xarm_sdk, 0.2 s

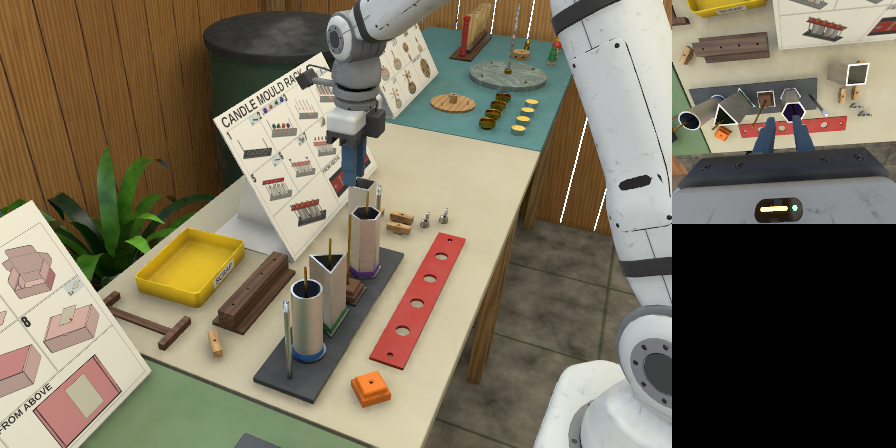R 560 -246 218, 0 0 -100, 10 -99 0, 24. Base. Camera 150 509 686, 42 -72 -55, -86 -51 1
arm.set_servo_cartesian([560.1, -246.2, 218.5, 179.9, 0.2, 6.0])
arm.set_gripper_position(189)
base.move(0.0, 0.0, 0.0)

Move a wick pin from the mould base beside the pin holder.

arm.set_servo_cartesian([543.4, -205.6, 208.4, 180.2, 0.3, 6.0])
base.move(-0.1, 0.0, 0.0)
